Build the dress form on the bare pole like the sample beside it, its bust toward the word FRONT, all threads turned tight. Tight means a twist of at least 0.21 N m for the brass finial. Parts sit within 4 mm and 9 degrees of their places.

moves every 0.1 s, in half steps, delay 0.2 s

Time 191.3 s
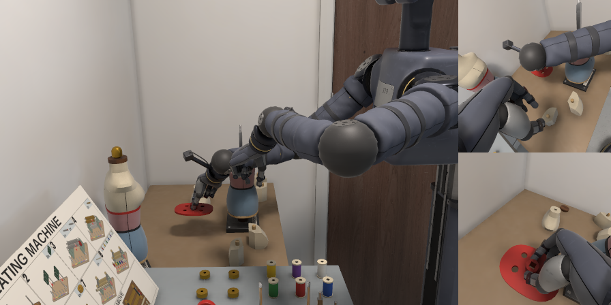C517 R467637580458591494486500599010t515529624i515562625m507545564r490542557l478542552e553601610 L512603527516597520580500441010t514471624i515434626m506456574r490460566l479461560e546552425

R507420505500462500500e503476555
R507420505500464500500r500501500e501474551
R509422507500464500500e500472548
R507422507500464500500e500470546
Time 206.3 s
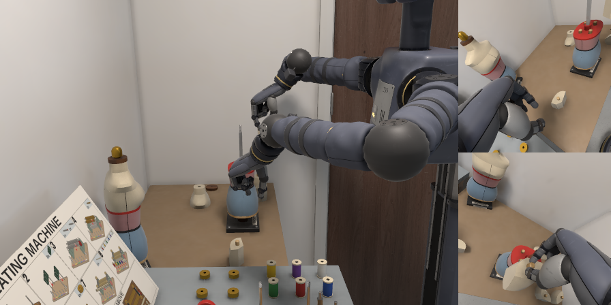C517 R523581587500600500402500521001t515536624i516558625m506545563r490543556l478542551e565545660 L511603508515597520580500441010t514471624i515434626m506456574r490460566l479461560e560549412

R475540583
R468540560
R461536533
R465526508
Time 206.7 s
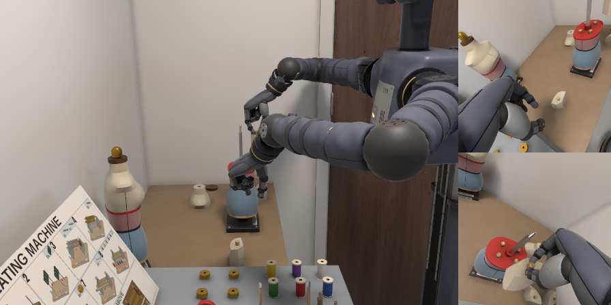C517 R517590605500600500402501521001t515536624i516558625m506545563r490543556l478542551e583549669 L511603508515597520580500441010t514471624i515434626m506456574r490460566l479461560e560549412

R475516491
R487506488
hold
hold
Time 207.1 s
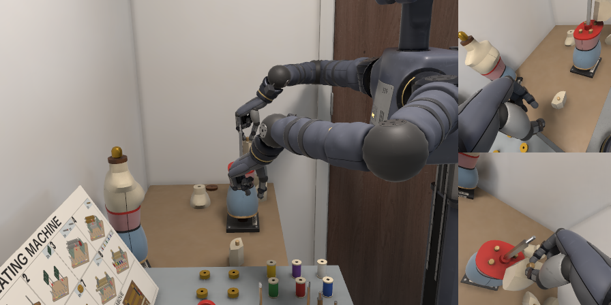C517 R511594605501600500402501521001t515536624i516558625m506545563r490543556l478542551e580550668 L511603507516597520580500441010t514471624i515434626m506456574r490460566l479461560e560549412

R502498502500498500500
hold
hold
R499502496500502500500
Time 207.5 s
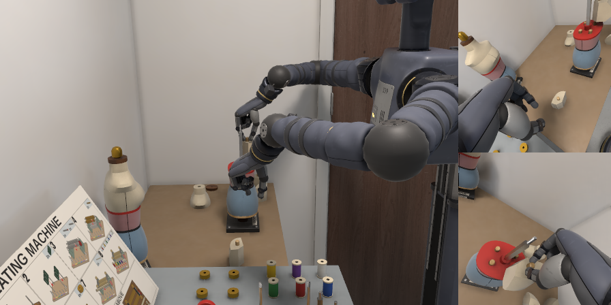C517 R511594605501600500402500521001t515536624i516558625m506545563r490543556l478542551e580550668 L511603507515597520580500441010t514471624i515435626m506456574r490460566l479461560e560549412

R497504496500506502500
R495506495500506502500
R495504495500504500500
hold
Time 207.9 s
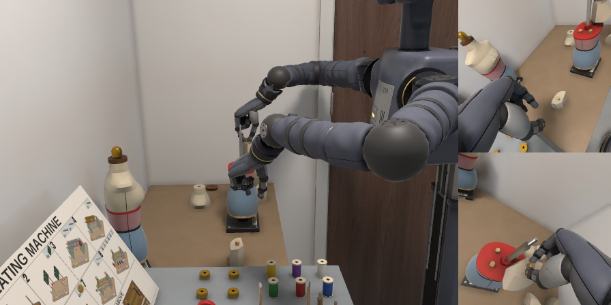C517 R510594604499600500403500523001t515536624i516558625m506545563r490543556l478542551e579551667 L511603507515597520580500441010t514471624i515435626m506456574r490460566l479461560e560549412

hold
hold
R502502500
R502504500
R502506500
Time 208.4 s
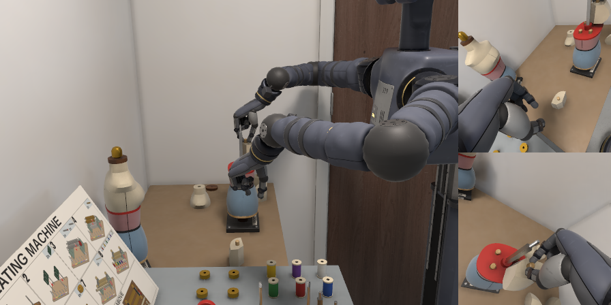C517 R510595604500600500403500524001t515536624i516558625m506545563r490543556l478542551e578551667 L511603507515597520580500441010t514471624i515434626m506456574r490460566l479461560e560549412

R502510500
R500512500
R500510500
R500510498
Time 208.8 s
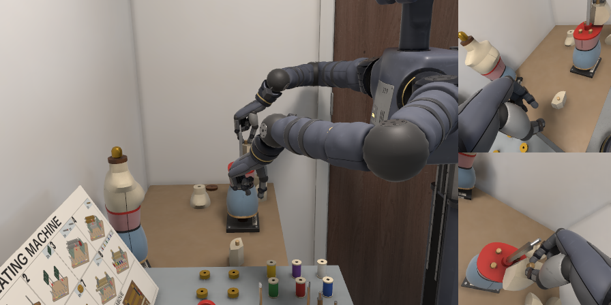C517 R510597604500600500403500524001t515536624i516558625m506545563r490543556l478542551e578552667 L511603507515597520580500441010t514471624i515435626m506456574r490460566l479461560e560549412

R501510496
R499506496
R500502498
hold
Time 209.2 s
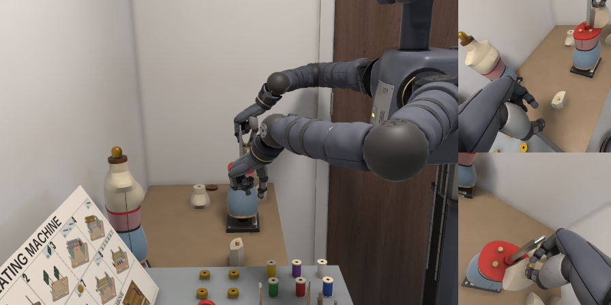C517 R510599603500600500403500524001t515536624i516558625m506545563r490543556l478542551e578553667 L511603507515597520580500441010t514471624i515434626m506456574r490460566l479461560e560549412

hold
Rt501506498i501494498
Rt500502499i500498499
Rt500499500i500501500
Rt500498500i500502500
Rt500497500i499503500
Rt500496500i499504500
Rt500495500i499505500m500499505r500498504l500498504
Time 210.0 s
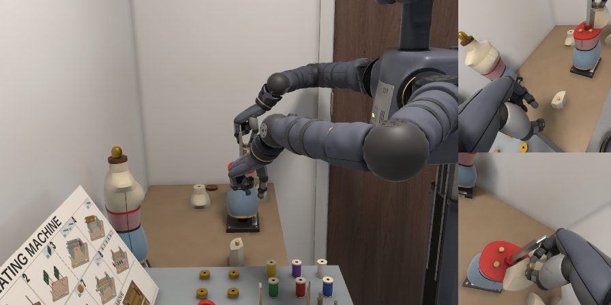C517 R510599603500600500403500524003t515534624i516560625m506545563r490543556l478542551e578553667 L511603507515597520580500441010t514471624i515434626m506456574r490460566l479461560e560549412

Rt500495500i499506500m500499504l500499503
Rt500496500m500499508r500498507l501498506
R500496500i500501500m500500505r500500504
R500490500i500498500r500500504l500500503
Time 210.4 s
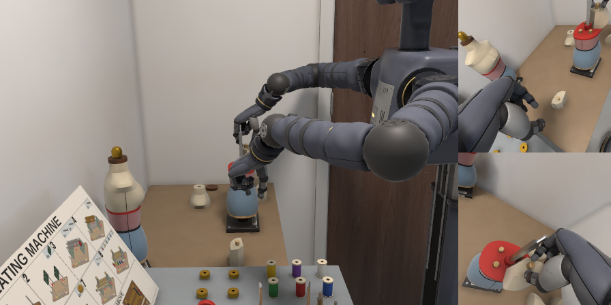C517 R510599603500600500403500524010t515529624i515566625m507544566r490541559l478540554e578553667 L511603507515597520580500441010t514471624i515434626m506456574r490460566l479461560e560549412

R500482500m500500502r500500502l500500502
R500480500t500501500m500500502r500500502l500500502
R500488500m500500502r500500502
R500496500m500500502
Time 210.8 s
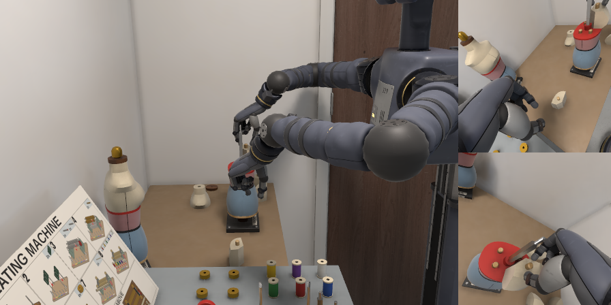C517 R510596603500600500403500524012t515528624i515565625m507543571r490541564l478540558e577552667 L511603507515597520580500441010t514471624i515434626m506456574r490460566l479461560e560549412

Rm500500502r500499501
hold
R500496500
R503478504500502500500
R509464509502506500500t500498500i500503500
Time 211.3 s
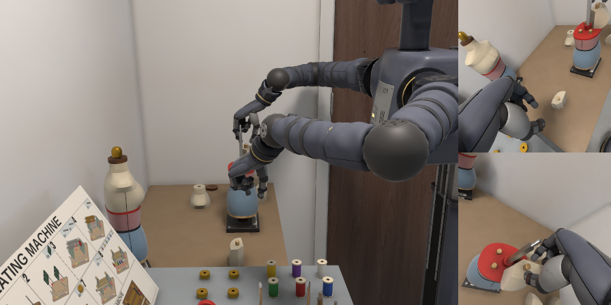C517 R510595603500600500403500524010t515529624i515565625m507543574r490540566l478539559e577552667 L511603507515597520580500441010t514471624i515434626m506456574r490460566l479461560e560549412

R516468520502516500500
R520480529502528498500
R524496535504534499500
R521512539504536499500
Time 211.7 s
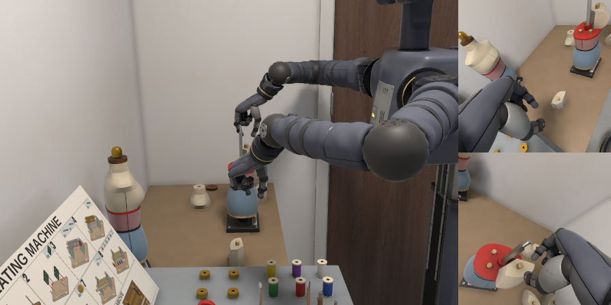C517 R513589607500600501406499533013t515527624i515567625m507543574r490540566l478539559e579550667 L511603507515597520580500441010t514471624i515434626m506456574r490460566l479461560e560549412

R519524541504536497500
R515532540504538497500e500500500
R511534538504538497500e498506500
R508534535502538496500e494508497
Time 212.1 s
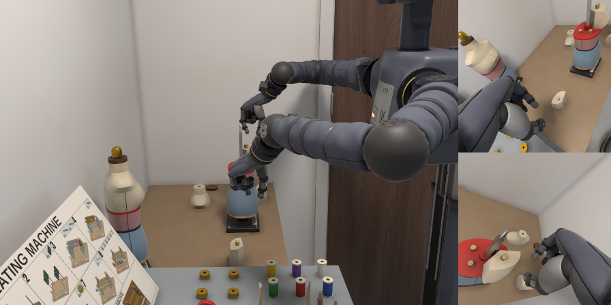C517 R517592615502600503418500557014t515527624i515567625m507543574r490540566l478539559e580550668 L511603507515597520580500441010t514471624i515435626m506456574r490460566l479461560e560549412

R508538535502536496500e496508498
R508540535504536497500e493514495
R508540535502538496500
R506540533502538496500
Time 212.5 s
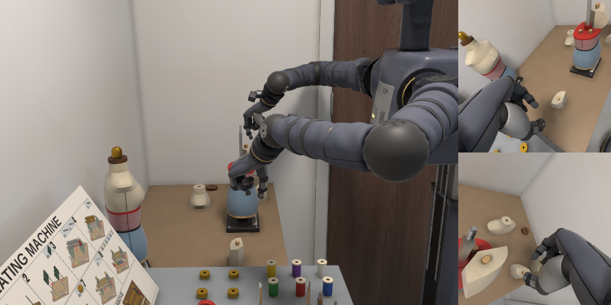C517 R519600623506600505438500578014t515527624i515567625m507543574r490540566l478539559e579552667 L511603507515597520580500441010t514471624i515434626m506456574r490460566l479461560e560549412

R506540533503536494500
R504540533503536494500
R504540535502538496500
R506540535501538496500
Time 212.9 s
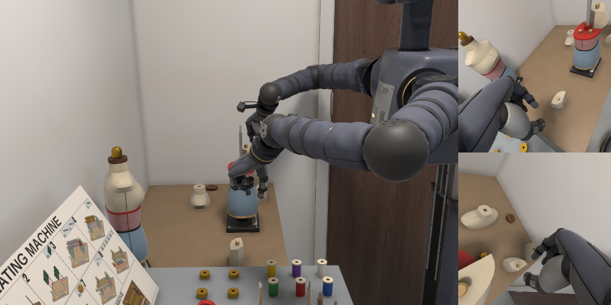C517 R521609631510599504462500593014t515527624i515567625m507543574r490540566l478539559e578556666 L511603507515597520580500441010t514471624i515434626m506456574r490460566l479461560e560549412

R506538533501536496500
R506538533501536496500
R506540533501536496500
R506542533501536496500
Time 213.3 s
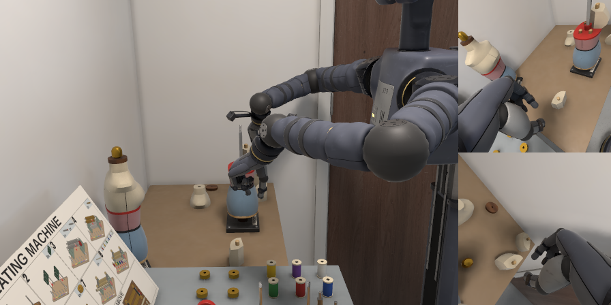C517 R522618638514599501490500599014t515527624i515567625m507543574r490540566l478539559e577559665 L511603507515597520580500441010t514471624i515434626m506456574r490460566l479461560e560549412

R506542531501538496500
R506542531499538496500
R504544529499536496500e491510493
R505544525499536496500
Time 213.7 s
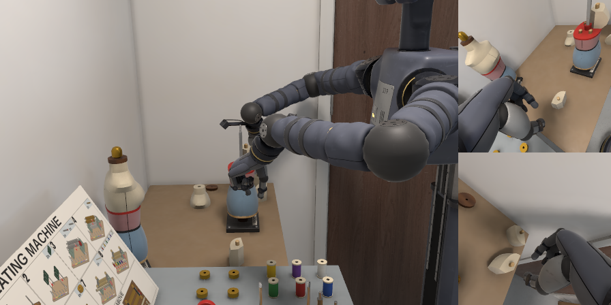C517 R523627645517598497519500598014t515527624i515567625m507543574r490540566l478539559e576563664 L511603507515597520580500441010t514471624i515434626m506456574r490460566l479461560e560549412

R504538517500530498500
R505530509500522498500
R504516502500512498500
hold
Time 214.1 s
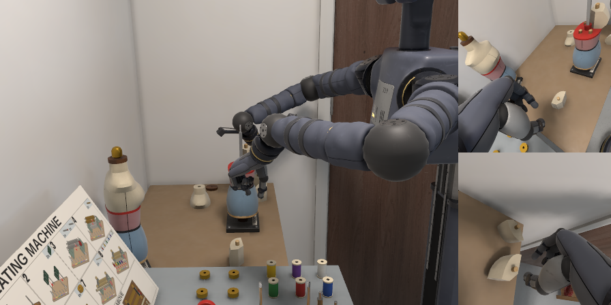C517 R524637650518598491542500591014t515527624i515567625m507543574r490540566l478539559e574566662 L511603507515597520580500441010t514471624i515434626m506456574r490460566l479461560e560549412

hold
hold
R502520500
R506542499t500502500i500498500
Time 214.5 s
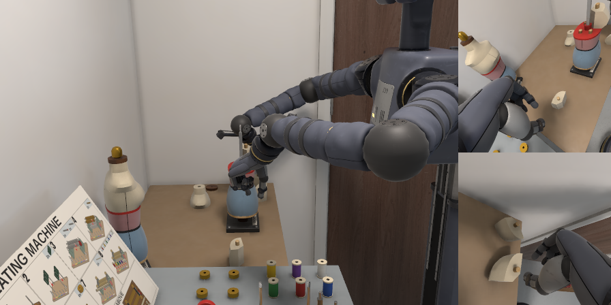C517 R525638650519598491545500589014t515527624i515567625m507543574r490540566l478539559e574566662 L511603507515597520580500441010t514471624i515434626m506456574r490460566l479461560e560549412

R508552499t500504500i500497500
R506548499t500501500i500498500
R504538499t500503500i500497500
R502524496t500499500i500500501
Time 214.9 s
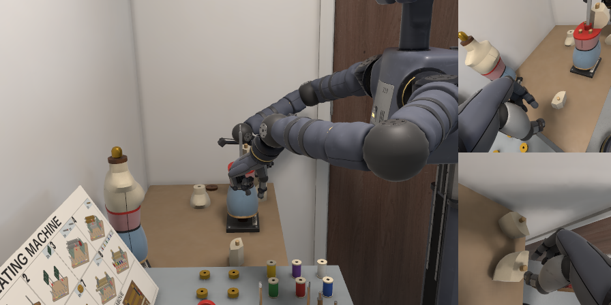C517 R526648650519598491545500589010t515529624i515565625m507543574r490540566l478539559e573570660 L511603507515597520580500441010t514471624i515434626m506456574r490460566l479461560e560549412

R502512498i499500500
Ri500501500
Rt500503500i500495500
Rt500504500
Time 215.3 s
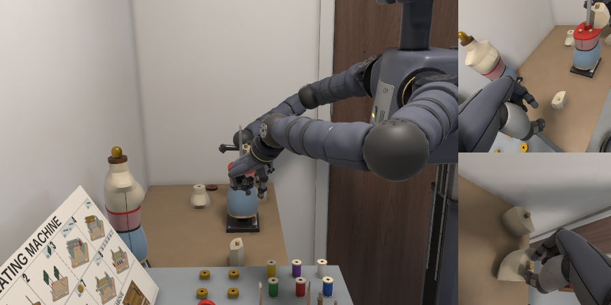C517 R526651649519598491545500589010t515529624i515565625m507543574r490540566l478539559e573572660 L511603507515597520580500441010t514471624i515435626m506456574r490460566l479461560e560549412

hold
Rt500504500i501493499
Ri501493499
Rt500499500
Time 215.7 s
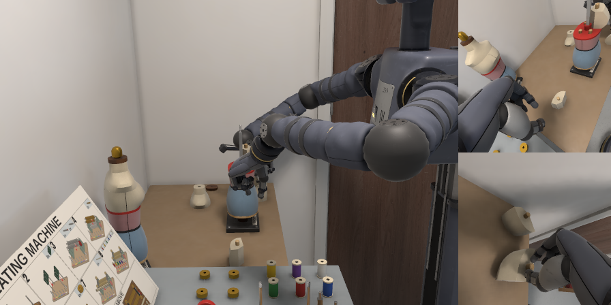C517 R527651650519598491545499589005t515532624i515561626m507543574r490540566l478539559e573571660 L511603507515597520580500441010t514471624i515434626m506456574r490460566l479461560e560549412

Ri501495500
Rt500503499i500497499
Rt501508498i501493497m500500498r500500498l501500499
Rt501510498i502492497m500500497r500500497l501500497
Rm500500497
Ri501493498m500500497r500500497
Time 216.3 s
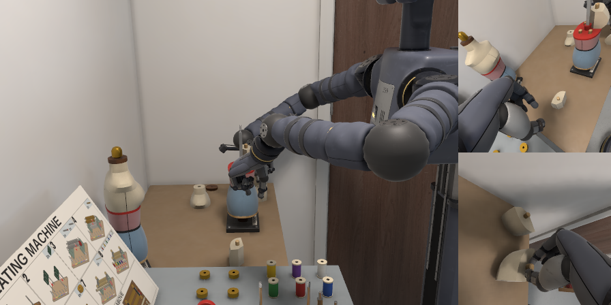C517 R527651649519598491545500589002t515533624i516556625m507544573r490540565l479539559e573572660 L511603507515597520580500441010t514471624i515434626m506456574r490460566l479461560e560549412

Rm500500497r500500497l500500498
Rt500507498m500500497l500500498
Rm500500497r500500497l500501498
R500496500
R500476500m500500497r500501497l500501498
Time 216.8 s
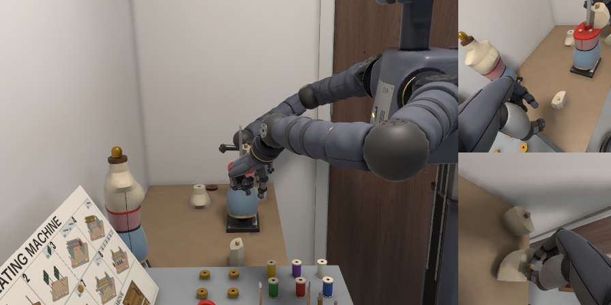C517 R526651649519598491545500589001t515534624i516556625m507544568r490540561l479540555e573572660 L511603507515597520580500441010t514471624i515434626m506456574r490460566l479461560e560549412

R500452500t501506498m500500497l500501498
R500444498500490500500t501503499i501496498m500501498
R501444494500478500500m500501500r499501500l500500501
R499440492500470500500t501504499m500500501r499501501e510466515
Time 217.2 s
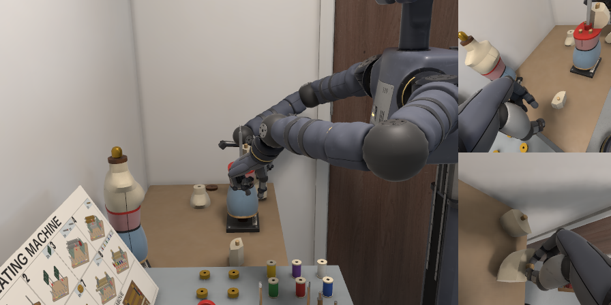C517 R526644649519598491544500590001t515534624i516556625m507544565r490541558l478541552e574568662 L511603507516597520580500441010t514471624i515434626m506456574r490460566l479461560e560549412

R499438490500466500500t500506499i500495499
R499436490500464500500t500507498i501494498
R500436488498462500500i501493498m500500499r500501499l501500499
R498436486500462498500t500507498i501491497
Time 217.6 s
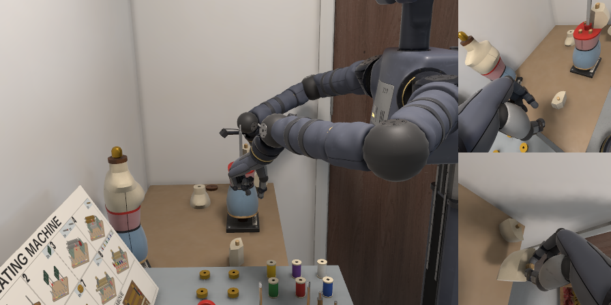C517 R526631648520598496522500598002t515534624i516557625m507544566r490541559l478541553e577561665 L511603507516597520580500441010t514471624i515434626m506456574r490460566l479461560e560549412

R498436486500464500500m500501498r500501498l500501498
R498436488500464500500t501507498r500501498
R500436488500462500500m500501498
R500436488500462500500
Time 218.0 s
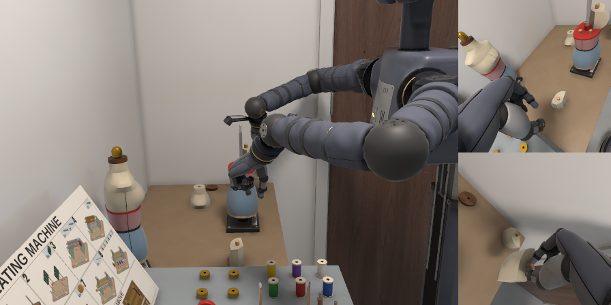C517 R526617645520598501494500600002t515534624i516556625m507545564r490542557l478542552e581556668 L511603507516597520580500441010t514471624i515434626m506456574r490460566l479461560e560549412

R500436486500464500500
R500436486500464500500
R498436488500462500500
R498436488500462500500
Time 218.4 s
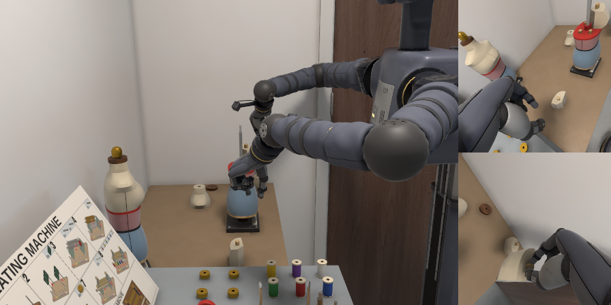C517 R526603642519598507466500594002t515534624i516556625m507545563r490543556l478542551e585552670 L511603507516597520580500441010t514471624i515434626m506456574r490460566l479461560e560549412

R500436486500464500500
R500438488500464498500
R500436488500464498500
R500436488500464500500
